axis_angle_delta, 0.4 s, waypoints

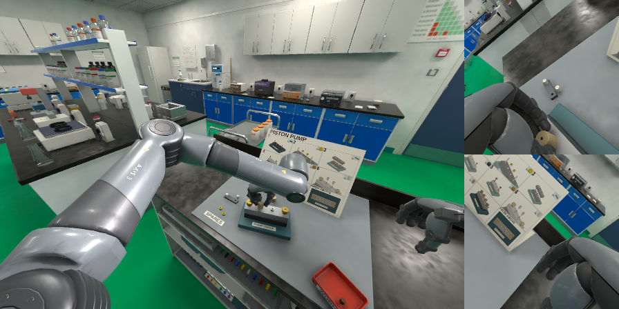R 515 -281 224, 0 0 -100, 100 0 0, 57, tips 17 10 124, 27 83 125, 6 84 125, -16 84 121. L 560 101 118, 0 -9 -100, -14 -99 9, 18, tips 16 -26 123, 25 -60 124, 6 -61 126, -14 -42 57. Base. Camera 133 36 585, 78 34 -52, 40 -92 0

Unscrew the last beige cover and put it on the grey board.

right position: 0.0 0.0 0.0; thumb: 0.0 0.0 0.0; index: 0.0 0.0 0.0; middle: 0.0 0.0 0.0; ring: 0.0 0.0 0.0
left position: -0.1 -0.1 0.0; rotation: 0.01 0.08 -1.00 2.4; gripper: 2.9; thumb: 0.0 0.4 0.0; index: 0.1 -0.7 0.0; middle: 0.0 -0.7 -0.1; ring: 0.0 0.2 0.6
base: 0.0 0.0 0.0
